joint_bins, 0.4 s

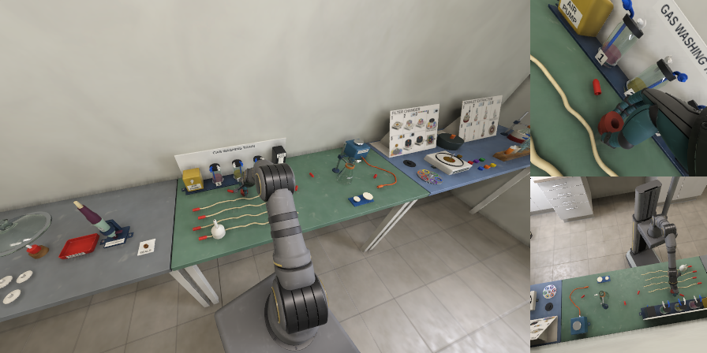R joints 19 49 5 86 16 9 -26, 613 -119 30, 0 0 -100, 99 -11 0, 32, tips 13 15 104, 18 60 106, 3 59 105. Torso joints 546. Base. Camera 11 115 724, 63 -38 -68, -52 -86 0

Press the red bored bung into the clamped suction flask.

118 102 112 137 129 144 142 53 128 128 128 128 128 128 128 127 128 128 128 128 128
